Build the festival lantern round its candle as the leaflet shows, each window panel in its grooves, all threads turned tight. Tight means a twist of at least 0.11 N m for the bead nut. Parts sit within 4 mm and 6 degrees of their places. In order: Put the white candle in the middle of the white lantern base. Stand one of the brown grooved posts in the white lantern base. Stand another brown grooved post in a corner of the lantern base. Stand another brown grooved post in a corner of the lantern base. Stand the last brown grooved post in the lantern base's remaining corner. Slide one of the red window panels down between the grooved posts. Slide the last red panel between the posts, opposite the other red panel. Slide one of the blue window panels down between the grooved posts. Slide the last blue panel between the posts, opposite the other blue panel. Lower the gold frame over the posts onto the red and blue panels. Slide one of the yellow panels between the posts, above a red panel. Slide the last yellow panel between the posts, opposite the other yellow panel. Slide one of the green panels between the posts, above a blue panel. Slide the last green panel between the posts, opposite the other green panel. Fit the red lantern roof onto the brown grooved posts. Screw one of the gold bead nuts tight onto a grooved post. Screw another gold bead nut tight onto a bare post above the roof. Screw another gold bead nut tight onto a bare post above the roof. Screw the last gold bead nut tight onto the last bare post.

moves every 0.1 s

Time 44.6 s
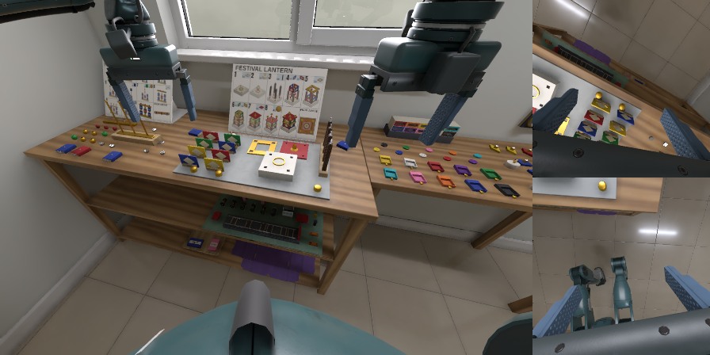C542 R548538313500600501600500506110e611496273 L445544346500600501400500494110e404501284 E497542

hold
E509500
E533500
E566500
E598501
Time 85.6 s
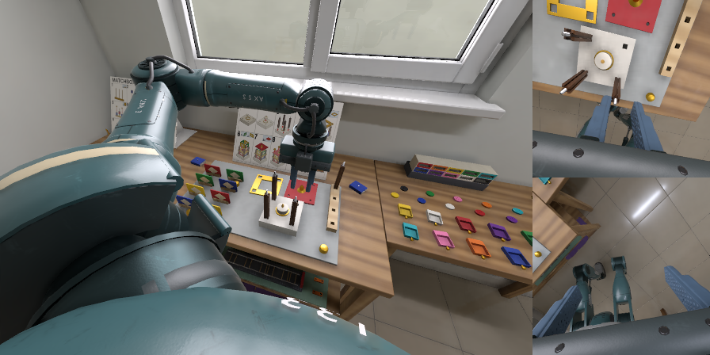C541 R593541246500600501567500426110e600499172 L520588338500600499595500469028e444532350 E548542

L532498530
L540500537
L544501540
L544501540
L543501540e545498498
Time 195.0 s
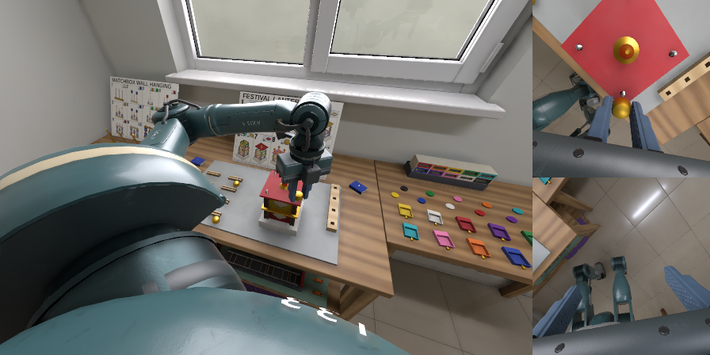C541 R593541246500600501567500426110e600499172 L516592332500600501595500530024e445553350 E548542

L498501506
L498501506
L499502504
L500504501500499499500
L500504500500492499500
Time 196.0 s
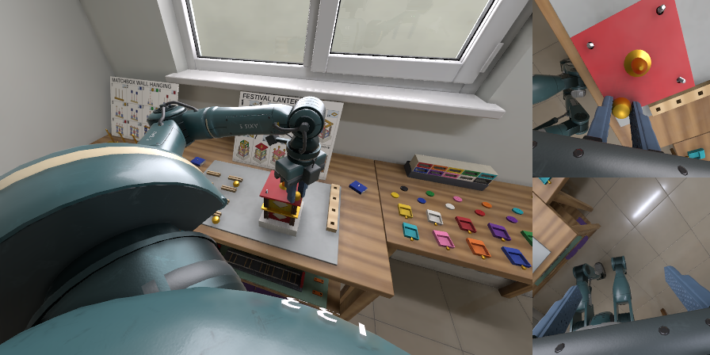C541 R593541246500600501567500426110e600499172 L516595334501600501582499558024e443554350 E548542

hold
L500501500500499500500
hold
hold
L501501500500525500500
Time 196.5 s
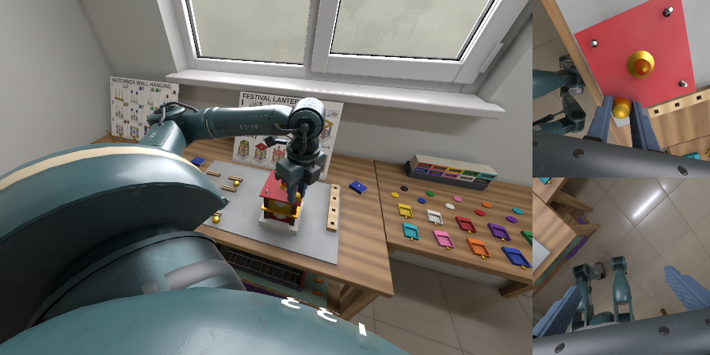C541 R593541246500600501567500426110e600499172 L516595334501600501582499557024e443554350 E548542

L501502500500550500500
L500502500500559500500
L500502500500560500500e500498500
L500502500500560500500
L500502500500560500500
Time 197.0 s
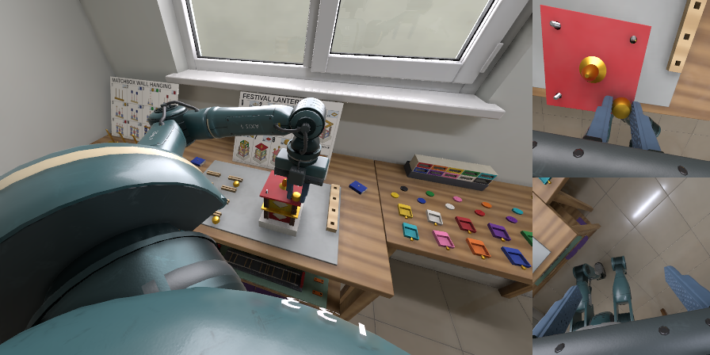C541 R593541246500600501567500426110e600499172 L516595334500600500588500453024e443553350 E548542

L500502500501560499500
L500502500501560499500
L500502500500560500500
L500502500500560500500e500497500
L500502500500560500500
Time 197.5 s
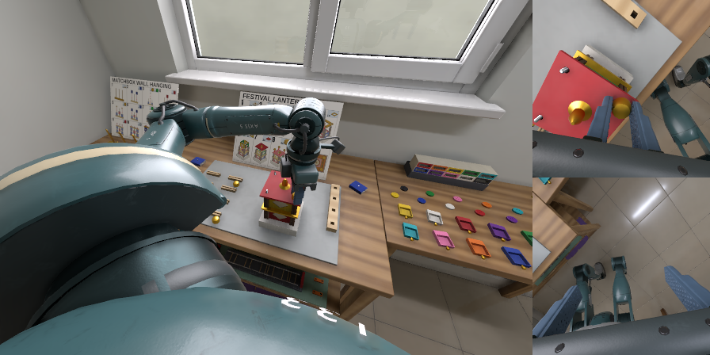C541 R593541246500600501567500426110e600499172 L516595334501600500496500400024e443553350 E548542

L500502500500560500500
L500502500500561500500
L500502500501561500500
L500502500501560500500
L500502500501560500500
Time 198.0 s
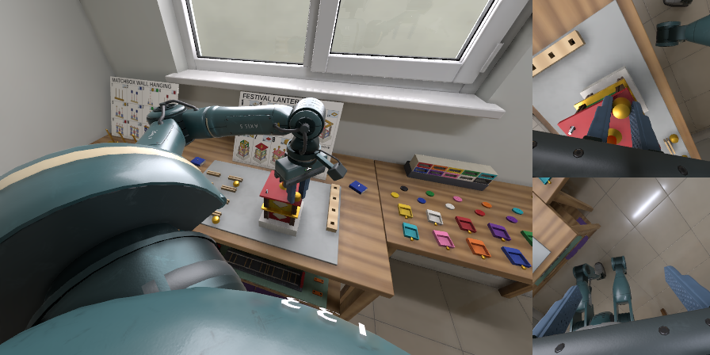C541 R593541246500600501567500426110e600499172 L516595334501600500413501451024e443553350 E548542

L500502501500560500500e500498500
L500502501500560500500
L500502500501560500500
L500502500501557500500
L500502500500536500500
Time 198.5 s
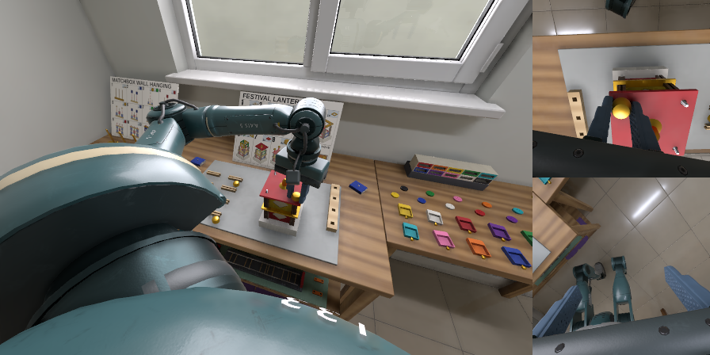C541 R593541246500600501567500426110e600499172 L516595334501600501420500560024e443552350 E548542

L500502500500513500500
L500502500500503500500
hold
L500500500500500500500
hold
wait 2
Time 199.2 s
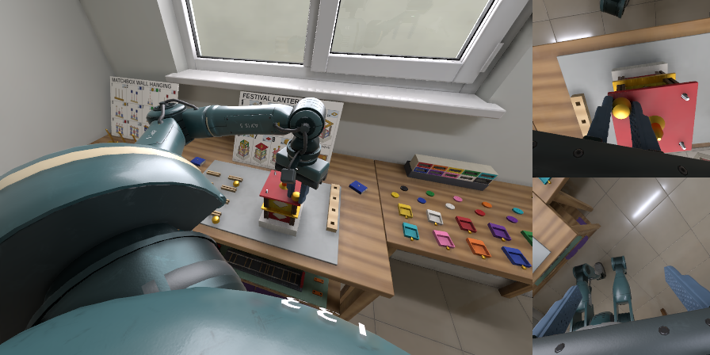C541 R593541246500600501567500426110e600499172 L516595334501600501423500564024e443552350 E548542

L500500500500500500510
L500500500500500500509
hold
hold
L500500500500499500500
L500501500500481500500
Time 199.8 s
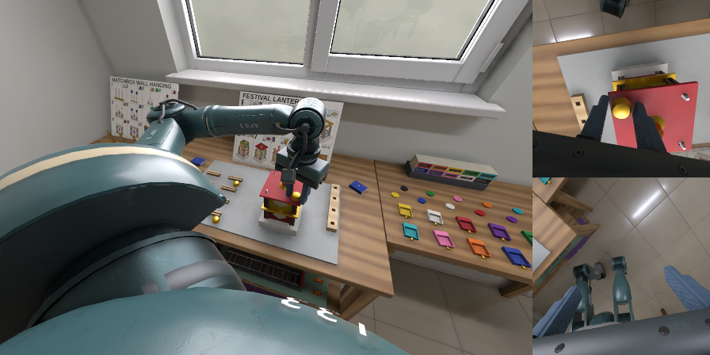C541 R593541246500600501567500426110e600499172 L516595334501600501423500563033e443552350 E548542

L500501500499458500500
L500501500499446500500
L500500500500442500500
L500499500500442500500
L500499500500442500500
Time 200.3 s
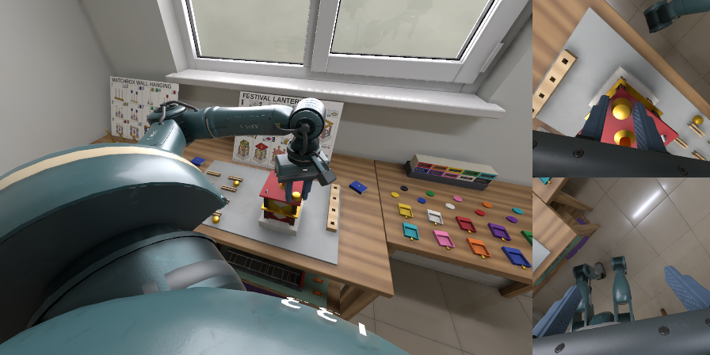C541 R593541246500600501567500426110e600499172 L516596334501600500404501473033e443553350 E548542

L500500500500442500500
L500500500500442500500e500499500
L500500500500442500500
L500499500500442499500
L500500500500442499500
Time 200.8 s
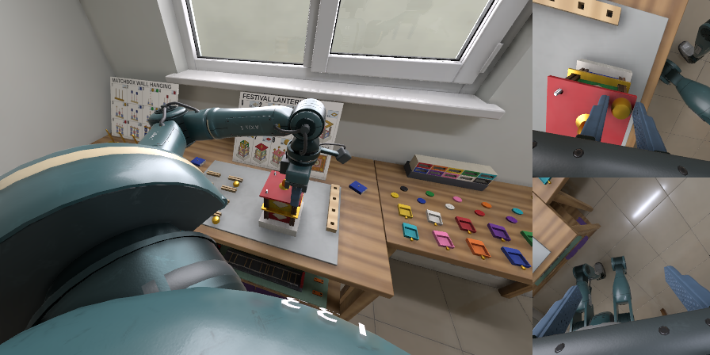C541 R593542246500600501567500426110e600499172 L516596334501600501481501402033e443554350 E548542

L500499500499442500500
L500499500499442500500
L500500500500443500500e499497501
L500500500500442500500
L500499500499442500500
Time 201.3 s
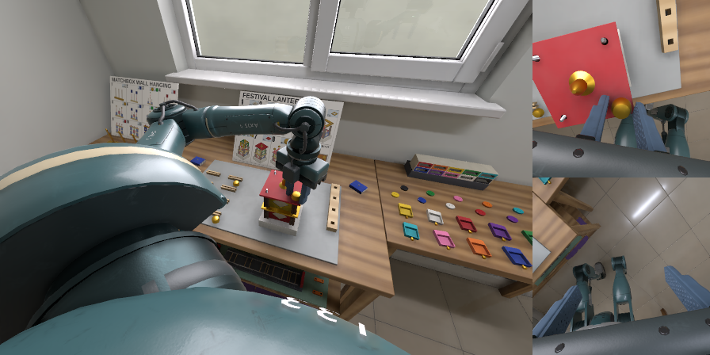C541 R593541246500600501567500426110e600499172 L516595334501600501571500430033e443553350 E548542

L500500500499442500500
L500500500500442500500
L500499500500442500500
L500499500499443500467
L500500500499462500500
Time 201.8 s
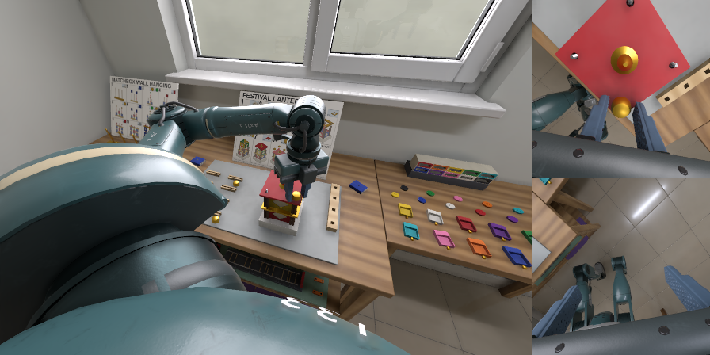C541 R593541246500600501567500426110e600499172 L516594334501600500591499541031e443554350 E548542

L500500500500485500500
hold
L500500500500502500500
L500500500500521500500
L500501500500544500500
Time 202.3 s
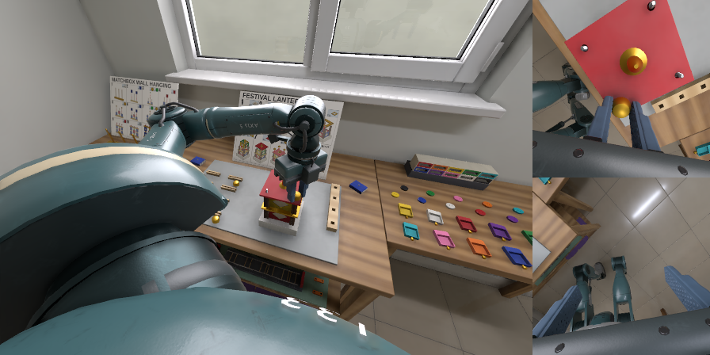C541 R593541246500600501567500426110e600499172 L516594334501600500591499542024e443554350 E548542

L500501500501556500500e500497500
L500501500501558500500
L500501500501559500500
L500501500500559500500
L500501500500559500500
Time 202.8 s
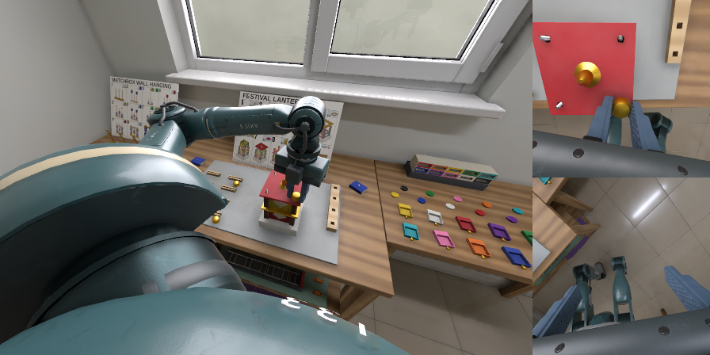C541 R593541246500600501567500426110e600499172 L516595334501600500579500438023e443554350 E548542

L500501500501559500500
L500501500501559500500
L500501500500560500500e500497500
L500501500500560500500
L500501500501559500500
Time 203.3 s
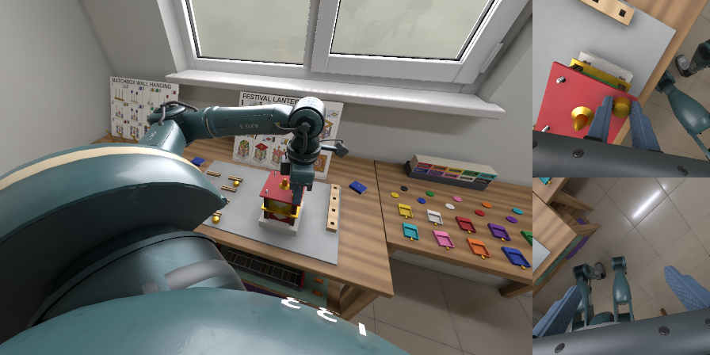C541 R593541246500600501567500426110e600499172 L516595334501600500489500401023e443553350 E548542

L500501500501559500500
L500501500500559500500
L500501501500559500500
L500501501501559500500
L500501500501559500500
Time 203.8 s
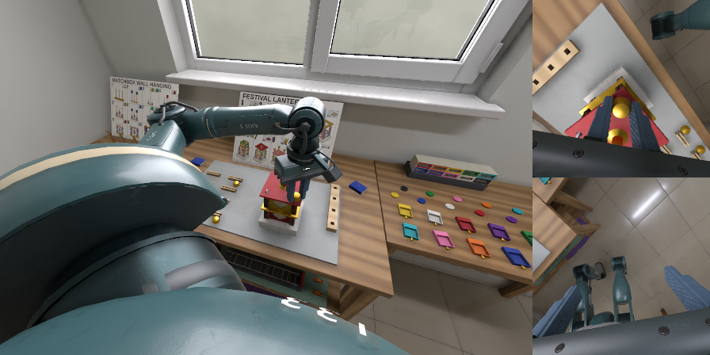C541 R593542246500600501567500426110e600499172 L516595334501600500406500466023e443554350 E548542

L501501500501559500500e499496501
L501501500500560500500
L501501501500557499500
L500501500500539499500
L500501500500516499500
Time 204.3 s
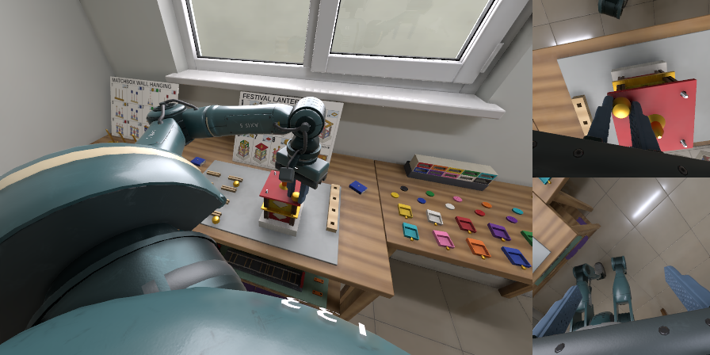C541 R593541246500600501567500426110e600499172 L516595334500600500425500566023e443552350 E548542

hold
L501501500500500500500
hold
L500501500500499500510
hold
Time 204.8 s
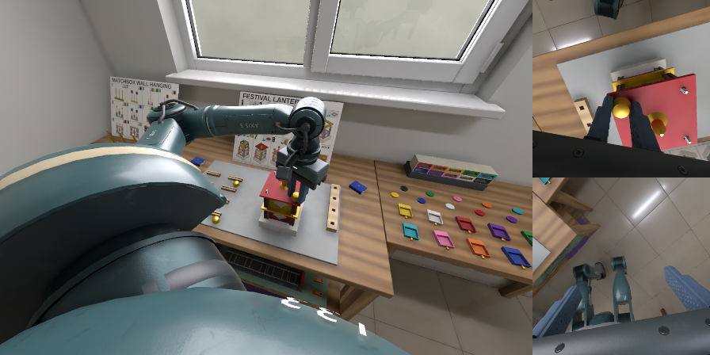C541 R593541246500600501567500426110e600499172 L516595334500600500430500572026e443553350 E548542

hold
hold
L500500500500498499500
L501500500500480500500
L500500500500457500500
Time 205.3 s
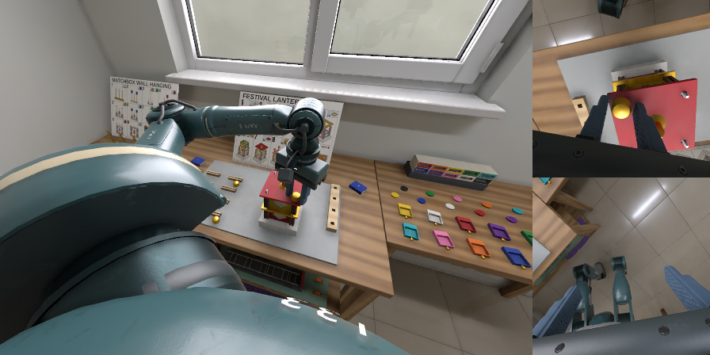C541 R593541246500600501567500426110e600499172 L516595334501600500426501568033e443553350 E548542

L500500500500446500500
L500499500500443500500
L500500500499442500500
L500500500499442500500
L500500500500442500500e500499500
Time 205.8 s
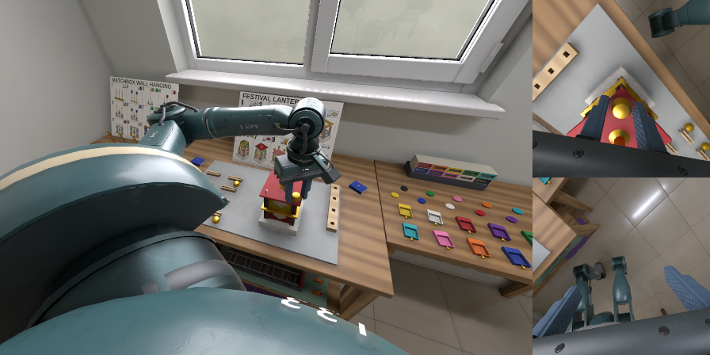C541 R593541246500600501567500426110e600499172 L516595334500600500408500461033e443554350 E548542

L501500500500442500500
L500500500500442500500
L500500500500442500500
L500500500500442500500
L500500500500443500500e498498501
